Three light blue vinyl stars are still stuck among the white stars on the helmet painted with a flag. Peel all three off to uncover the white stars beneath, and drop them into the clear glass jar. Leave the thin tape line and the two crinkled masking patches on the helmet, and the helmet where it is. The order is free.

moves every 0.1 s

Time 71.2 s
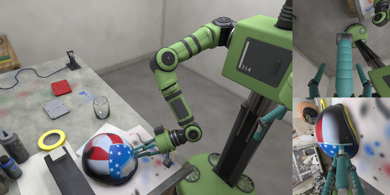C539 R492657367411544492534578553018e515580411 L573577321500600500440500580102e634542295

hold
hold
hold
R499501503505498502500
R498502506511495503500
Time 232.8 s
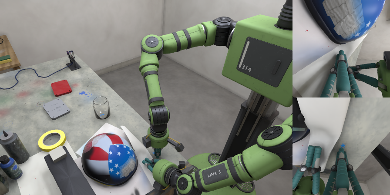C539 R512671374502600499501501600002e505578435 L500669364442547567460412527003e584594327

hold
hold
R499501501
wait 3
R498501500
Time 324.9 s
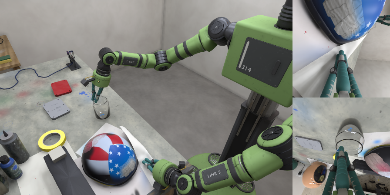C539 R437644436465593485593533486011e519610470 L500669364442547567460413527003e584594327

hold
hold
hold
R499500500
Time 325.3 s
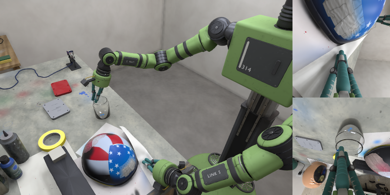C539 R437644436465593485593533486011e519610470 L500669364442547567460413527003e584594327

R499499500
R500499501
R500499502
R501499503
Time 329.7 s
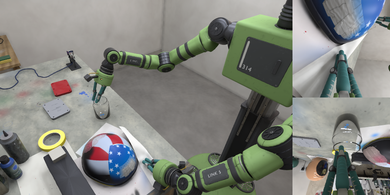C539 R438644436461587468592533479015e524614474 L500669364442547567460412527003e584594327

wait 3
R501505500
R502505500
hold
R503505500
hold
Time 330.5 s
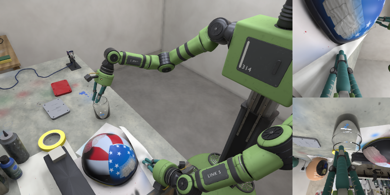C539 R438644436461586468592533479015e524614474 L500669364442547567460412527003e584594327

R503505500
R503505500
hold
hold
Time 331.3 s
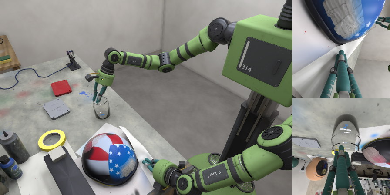C539 R439644436461586468592533479015e525615475 L500669364442547567460412527003e584594327

hold
R503505500
hold
R503505500
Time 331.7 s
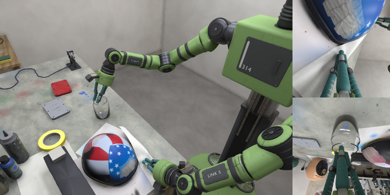C539 R440645436461587468592533479015e525615475 L500669364442547567460412527003e584594327

hold
hold
hold
R501504500
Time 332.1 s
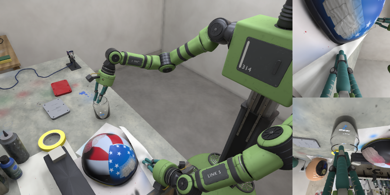C539 R440645436461587468592533479015e526615475 L500669364442547567460412527003e584594327

hold
hold
hold
hold
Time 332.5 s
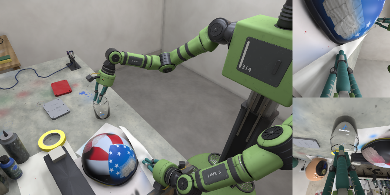C539 R440645436462587468592533479015e526615475 L500669364442547567460412527003e584594327

hold
hold
hold
R501504500
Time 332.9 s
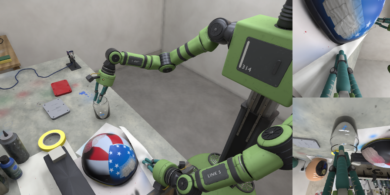C539 R440645436462587468592533479015e526615475 L500669364442547567460412527003e584594327

R501505500
R502505500
R502506500
hold
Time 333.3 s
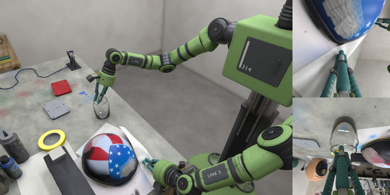C539 R441645436462587468592533479015e526616475 L500669364442547567460412527003e584594327

R501506500
R500503500
hold
hold
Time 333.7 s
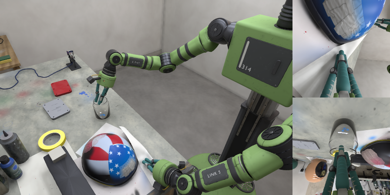C539 R441647436462587468592532479015e526616475 L500669364442547567460413527003e584594327

hold
hold
hold
R500496500
R501491500
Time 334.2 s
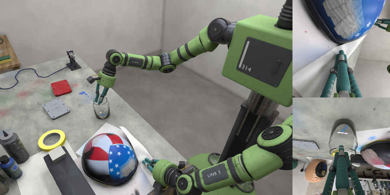C539 R441646436462587468592532479015e526616475 L500669364442547567460413527003e584594327

R502481500
R503472500
R505461502e493490504
R509453506500500500540e493489506
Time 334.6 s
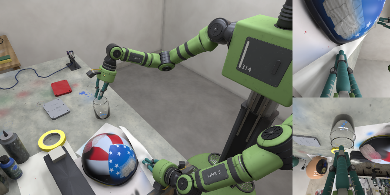C539 R442640436462587468592532479015e525614477 L500669364442547567460413527003e584594327

R518448512500500500540
R528448519500500500540
R537454525501500499540e510488535
R542462528500500499540e516486543
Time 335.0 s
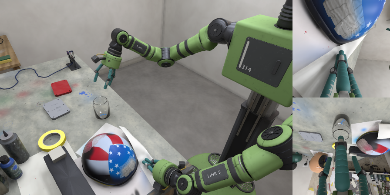C539 R449624440462587468592533478071e526611482 L500669364442547567460412527003e584594327

R540471526500500499531e519485544
R534480522e519486539
R523488514e513489526
hold
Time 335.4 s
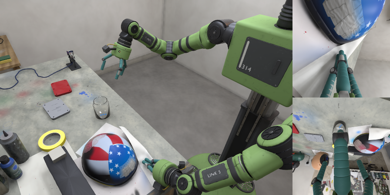C539 R460616448462587468592533478102e531607494 L500669364442547567460412527003e584594327

R505498503
hold
hold
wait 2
L502501502
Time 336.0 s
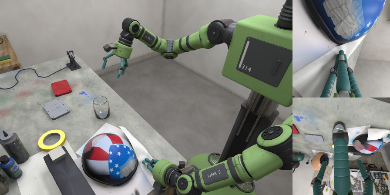C539 R461616448462587468592532479101e532606496 L500669364442547567460413527003e584594327

L505500504
L509500507
L512499509
L515498512
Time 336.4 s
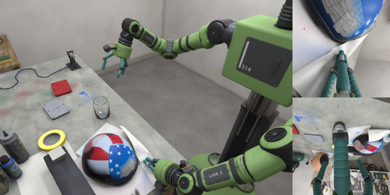C539 R461616448463587468592532479102e532606496 L502669365442547566460412527003e585593324

L518496513
L520492513
L523488513
L528482513
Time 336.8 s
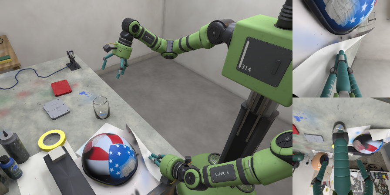C539 R461616448462587468592532479102e532606496 L507668369442547566459413527004e588591319

L534475513
L539468511
L542462508
L541458502
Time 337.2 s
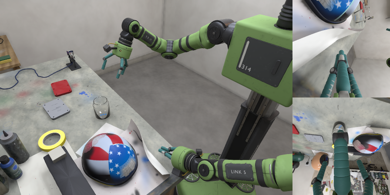C539 R461616448462587468592532479102e532606496 L518659372442547566459413527004e597586308

L539456498
L533459494
L527465493
L517476494
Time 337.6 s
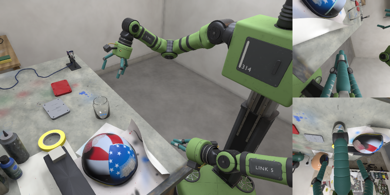C539 R461616448462587468592532479102e532606496 L529646371442547566460413527004e608578300

L509487497
hold
hold
hold
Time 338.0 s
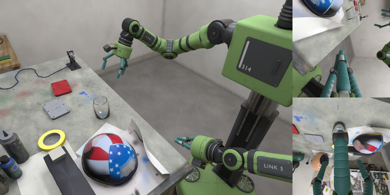C539 R461616448462587468592532479102e532606496 L531643370442547567459413527004e610575298

hold
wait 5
L492496498497498499500
L482491496494495498500
L467486491489492496500
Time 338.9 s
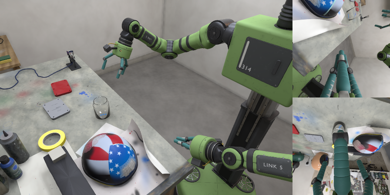C539 R461616448462587468592532479102e532606496 L530642370441549565459413528004e609574299

L456485488485490494500
L446488482482488492500
L442495478480487491500
L442507475479486491500
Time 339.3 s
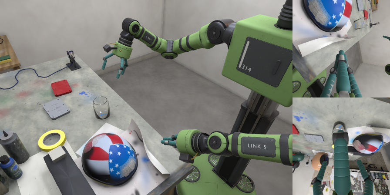C539 R461616448462587469592532479102e532606496 L515639365439562549449422536004e597561306

L445519473478486491500
L453532476478486492500
L463542480479487493500e461513548
L477546486481488493500e474532531
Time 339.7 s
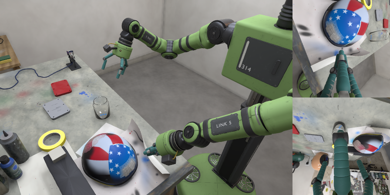C539 R461616448462587469592532479102e532606496 L500646358440576525437436544004e581554324

L489546492484490494500e485541517
Re500500500 L500542498e495544504
L507537504494496497500e502544496
L512532509e508542490
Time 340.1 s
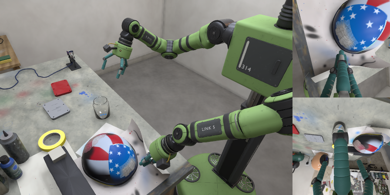C539 R461616448462587468592532479102e532606496 L497658356443581510430445547004e577567327

L516527514e511540488
L518522517e514537487
L520518519e513533489
L519512520
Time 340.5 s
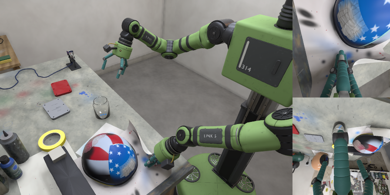C539 R461616448462587468592532479102e532606496 L503667361444582508429447547004e581578324

L517509519
L515505519
L513503517
L509501513
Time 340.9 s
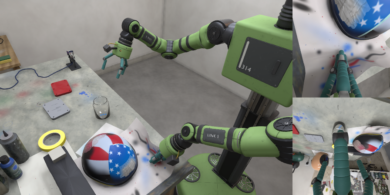C539 R461616448462587468592532479102e532607496 L507669366444582508429447547004e582583323

hold
hold
hold
hold
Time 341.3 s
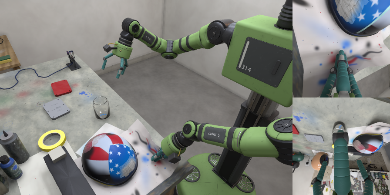C539 R461616448462587468592532479102e532607496 L509669368443582508429447547004e583584323

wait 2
L505501504
L509500508
L514500512e508513495
L515499514e508515496
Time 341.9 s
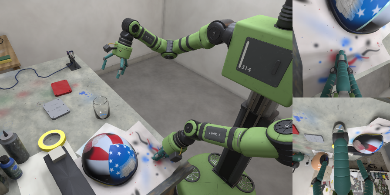C539 R461616448462587468592532479102e532607496 L510669370444582508429447547004e583584322

L518500516e508514496
L517500515e505509498
L516500514e503506499
L513500513e502504500
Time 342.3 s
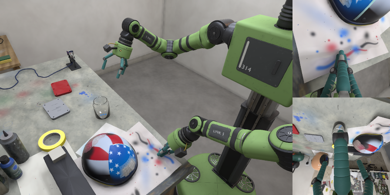C539 R461616448462587468592532479102e532606496 L516669375444582508429447547004e585588321

L509500508e501503500
Le500502501
hold
hold
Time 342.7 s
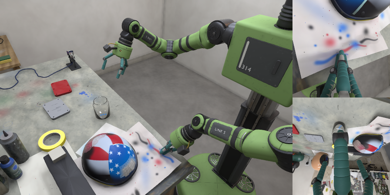C539 R461616448462587468592532479102e532606496 L518669377443582508429447546004e585589321

hold
hold
hold
hold
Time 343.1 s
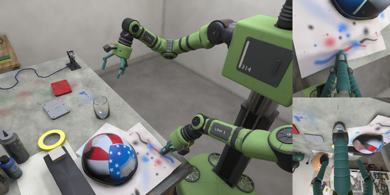C539 R461616448462587468592532479102e532606496 L518669377444582508429447547004e585589321

hold
hold
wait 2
L501496500
L502490500
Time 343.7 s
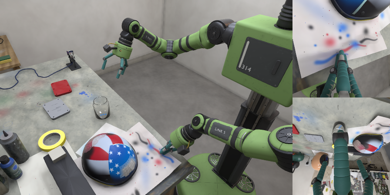C539 R461616448462587468592532479102e532606496 L518668377444582508429447547004e585589321

L505480500
L508471499e502480489
L512462498e503473486
L513458497e504470485
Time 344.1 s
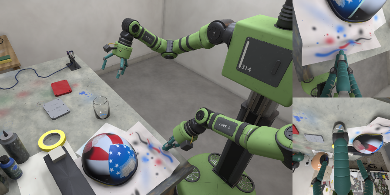C539 R461616448462587468592532479102e532606496 L520661377443582508429447547004e586584319

L510467497e504476488
hold
hold
hold
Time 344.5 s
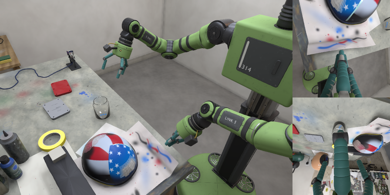C539 R461616448462587468592532479102e532606496 L523653376443582508429447547004e587578316

hold
hold
hold
hold
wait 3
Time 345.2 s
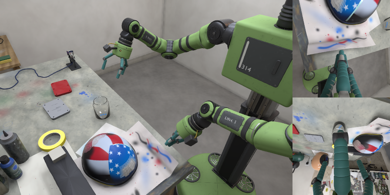C539 R461616448462587468592532479102e532606496 L523653376444582508429447547004e587578316

L499498497499500497500
L498495494499500493500
L496492488498500488500
L494490484498500484540
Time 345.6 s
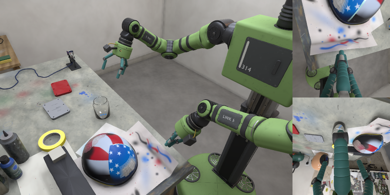C539 R461616448462587468592532479102e532606496 L522652374450586507426453547004e586575316

L492490480497499481540
L491491478497500480540
L490495477497500479540
L490500477497500478526
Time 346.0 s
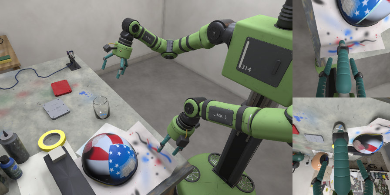C539 R461616448462587468592532479102e532606496 L519650367469595503417471548069e583568319

L491508479497500477500
L493515483497500478500
L497519489498500480500e481516529
L500522494498500483500
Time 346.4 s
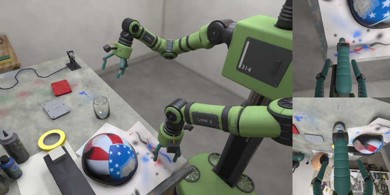C539 R461616448462587469592532479102e532607496 L517654362491600501413492549072e578571326

L502527498498500488500
L503533500499500493500
L503536501
L503534502
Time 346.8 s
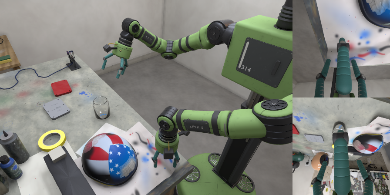C539 R461616448462587468592532479102e532607496 L518662362499600500413500549072e575577332

L503528502
L503521503
L502514502
L501509502
